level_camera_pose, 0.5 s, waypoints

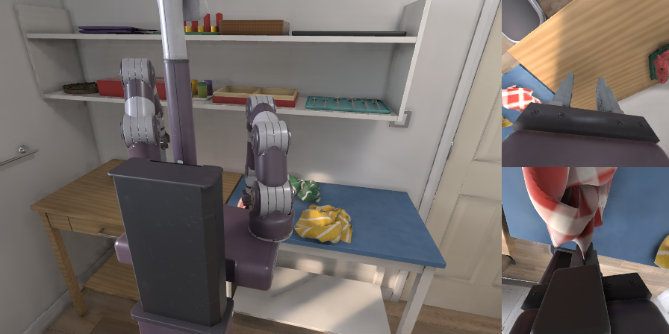R 18 680 970, 0 100 1, 98 0 21, 7. L -383 475 1091, -5 99 16, -60 -16 78, 42. Base. Camera 1537, 0 42 91, 100 -1 0
R505670493500600501598500521007 L404619523495599516440484578042 B500500500

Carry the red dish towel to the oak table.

R498624500493594533596498526003
